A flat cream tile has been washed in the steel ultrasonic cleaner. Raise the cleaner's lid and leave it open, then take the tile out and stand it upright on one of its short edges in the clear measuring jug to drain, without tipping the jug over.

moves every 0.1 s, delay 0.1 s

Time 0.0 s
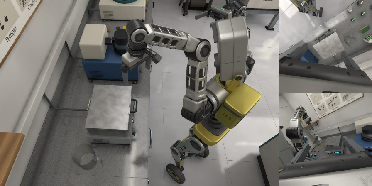C554 R578648467410510457460523589110e663701513 L497654383500600500427500432110e558634400

hold
L500500499
L499502497499499499500
L498504492497498498500
L496507486495497497500
L495509480494496496500e488504504
L496511475492494495500e484506506
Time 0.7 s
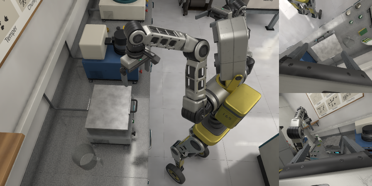C554 R578648467410510457460523589110e663701513 L496656379502600496428499430110e556634401

L497512470490493494500e482507507
L499513465488492492500e478509507
L502513460486491490500e475511507
L507510457484490488500e473514508
L512506455482490486500e471517508
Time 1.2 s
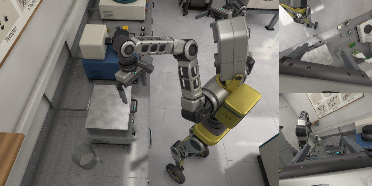C554 R578648467410510457460523589110e663701513 L495663362518596478438493422110e545639404

L518502455480489484500e469520508
L524496456479487482500e467523508
L531488461479486480500e466527507
L536479468478485478500e465531506
L539470478478483475500e465535504
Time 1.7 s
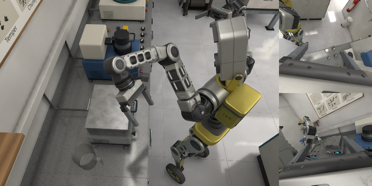C554 R578648467410510457460523589110e663701513 L506662339552572455453481414110e528650408

L541462491478481474500e465538502
L541457506479479473500e466543499
L538459519484475472500e464546492
L532469526490469473500e461549481
L525480530495465476500e461550470
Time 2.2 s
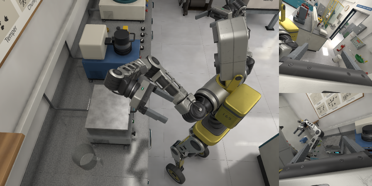C554 R579648467410510457460523589110e663701513 L528642337592520466473466410110e509671407

L519486537497462480500e465551462
L512488548496461484500e471550457
L505492557495461489500e477547452
L497499563493460494500e484542449
L488508565491461499500e490537445
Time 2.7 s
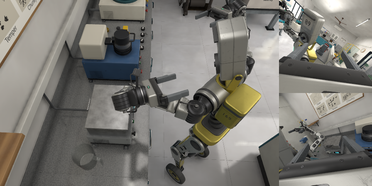C554 R578648467410510457460523589110e663701513 L537634360593487534526460412110e492697387

L481518566489462503500e495532443
L476529565486464507500e500526442
L472539560483468511500e505518442
L469547552481471514500e509510444
L468555544479475517500e511504448
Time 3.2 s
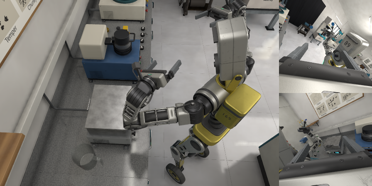C554 R578648467410510457460523589110e663701513 L526646395551508586577451459110e490713357

L468561535477480518500e513497451
L470564525476484518500e515491454
L472565515475488519500e515487460
L476563506474492518500e515480464
L479561499474495517500e514478470
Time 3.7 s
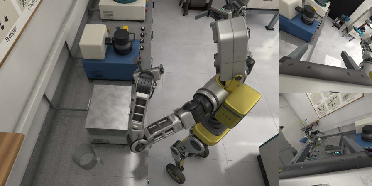C554 R578648467410510457460523589110e663701513 L509679412509556583596475507110e498711331

L482558492475497515500e514477475
L486553487476500514500e513476479
L489548484477502512500e512476483
L491542482479504510500e510477487
L493536481481504508500e509479492
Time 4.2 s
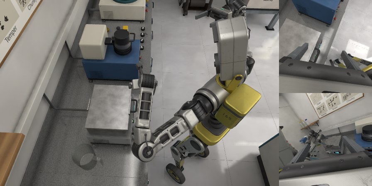C554 R578648467410510457460523589110e663701513 L500710408486586549599508514110e505699319

L495531481483504507500e507481494
L497525482485505506500e507481495
L498520484487505504500e505484498
L499516487490504503500e504487500
L499511490492502502500e502490500
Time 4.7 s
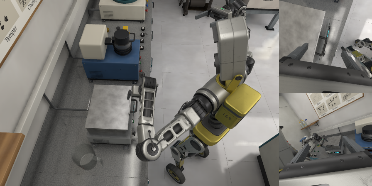C554 R579648467410510457460523589110e663701513 L498726398478595522598522500110e509689315

L500506493495501501500e501494501
L500503497e501497500
L500501499
hold
hold
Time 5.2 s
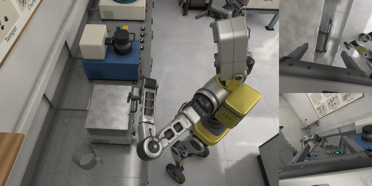C554 R578648467410510457460523589110e663701513 L498729395477596515597524496110e509686315

hold
L498508502500500500460
L497516503500501500460
L496520504500501500460
L496519504500500501500
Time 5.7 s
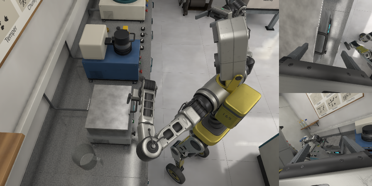C554 R578648467410510457460523589110e663701513 L497734396477596515597524495110e509687315

L496518503
L496517503500500500460
L495516503500500500460
L500519503500500498460
L506520502499501495466
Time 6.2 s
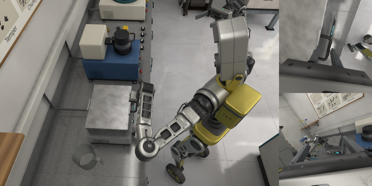C554 R579648467410510457460523589110e663701513 L494741397475596515596526496017e507691317

hold
hold
hold
hold
L501494500500501500500
L499483500500501501500e501492501
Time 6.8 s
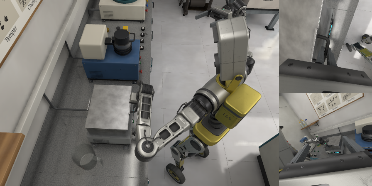C554 R578648467410510457460523589110e663701513 L494743398476596515597525497010e506694317

L496467501500501504500e502481501
L492457501500501507500
L487451501500501508500
L482448501501501508500
L476448502501502509500
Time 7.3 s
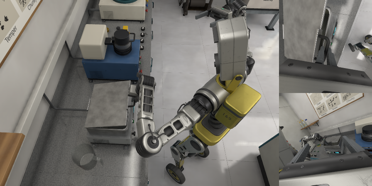C554 R579648467410510457460523589110e663701513 L490724398469594515595532497010e508682318

L472450502501502509500
L467452502500501509500
L463455502500501509500
L459459503501501509500
L457462503501501509500
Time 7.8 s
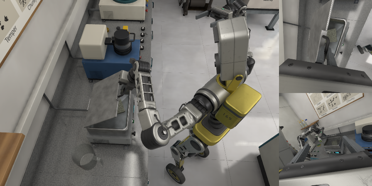C554 R579648467410510457460523589110e663701513 L476699398456589515589545497010e514666320

L454466503501501508500
L451469503500501508500
L449473503500500509500
L447477503501500509500
L446481504501500508500
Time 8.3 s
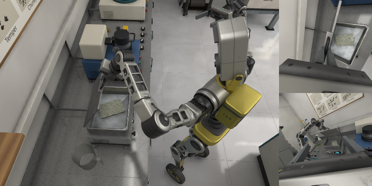C554 R579648467410510457460523589110e663701513 L452681399445582516582557496010e514658328

L445485504500500508500
L444489504500500509500
L444493504501499509500
L449497504501499508500
L455500503501499507500
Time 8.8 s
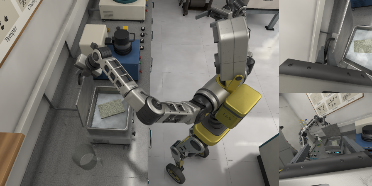C554 R579648467410510457460523589110e663701513 L424675400434573517574567496010e509655340

L466501503500499505500
L476502502500499504500
L487501502
hold
hold
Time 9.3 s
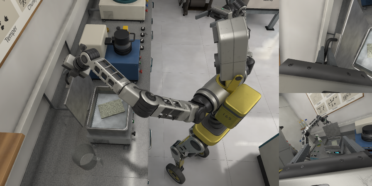C554 R579648467410510457460523589110e663701513 L411675401430569517570572496010e504657349

hold
L499499501501499500511
hold
L500500501
hold
L504494498500500500507
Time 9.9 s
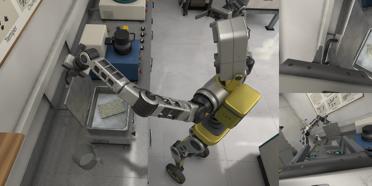C554 R578648467410510457460523589110e663701513 L411675401430569517570572497021e504657349

L511485497
L522481495501499500507e508494485
L533481494502496500500
L536493494505492500517
L534511497508488499500
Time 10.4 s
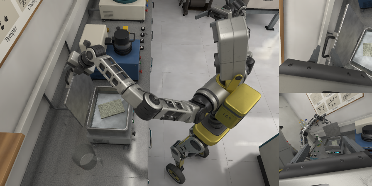C554 R578648467410510457460523589110e663701513 L422668399429568516569572502048e510653341

L531525498509486498516
L531528499510485499500
L530527499510484499513
L528526500510484498500
L523527501510484498509e500505494
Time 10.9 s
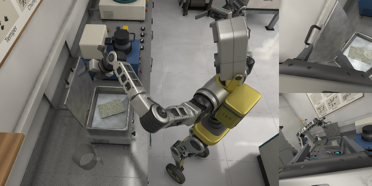C554 R578648467410510457460523589110e663701513 L437679398426567509566569529081e513655332

L518527501510485499500
L512527500510485498504
L508526501510484498500
L505526502510484499503
L502526502510485499500
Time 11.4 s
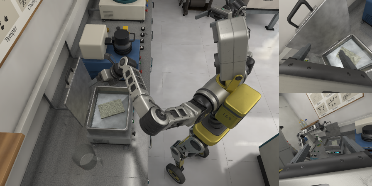C554 R578648467410510457460523589110e663701513 L446693399427568500555559559094e512657331

L501526502510485499500
L501526502510484499500
L501525503510484499505
L501525503510485499500
L502526502510485499500
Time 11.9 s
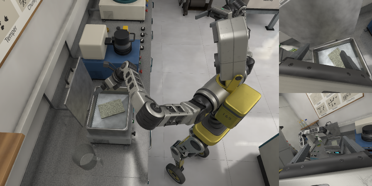C554 R578648467410510457460523589110e663701513 L447707400429570492534545582102e509657337

L502526502510485499500
L501526503510485499505
L501526503510485499500
L501527502510485499500
L500528501510485499500
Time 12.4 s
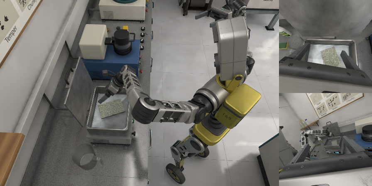C554 R578648467410510457460523589110e663701513 L448722401433573485509528596107e504659344

L499531501511485499503
L498535501511485499500
L497538499510485499500
L496539498509485499500
L496536498508487499500
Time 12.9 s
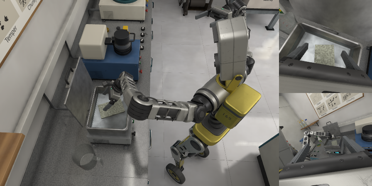C554 R578648467410510457460523589110e663701513 L447739402439577481482509598110e499665350

L496529499506491499500
L497518499504495499500
L499507499502498500500
L500501500
L500500500500500500500
